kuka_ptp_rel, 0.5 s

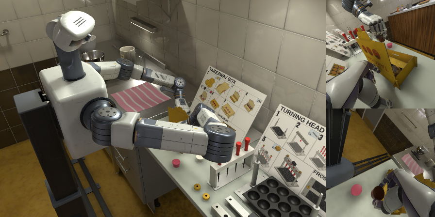R joints 81 43 -104 103 114 -54 -69, 428 -92 101, 0 -1 -100, -43 91 -1, 21, tips 15 22 124, 15 71 125, 6 45 64, -10 42 57, -22 41 52. L joints 70 25 -98 50 137 -75 -85, 541 113 41, -33 -11 -94, 15 97 -16, 54, tips 15 0 124, 15 -95 126, 6 -43 74, -10 -40 66, -22 -39 59. Torso joints 794. Base. Camera -112 -909 953, 41 73 -55, 85 -52 -6

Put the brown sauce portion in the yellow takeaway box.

R: PTP_REL {A1 3.90, A2 -13.73, A3 -0.82, A4 -3.12, A5 -3.23, A6 6.59, A7 18.05}
R: GRIP(5.9)
L: PTP_REL {A1 0.06, A2 0.05, A3 0.00, A4 0.10, A5 0.00, A6 0.00, A7 0.07}
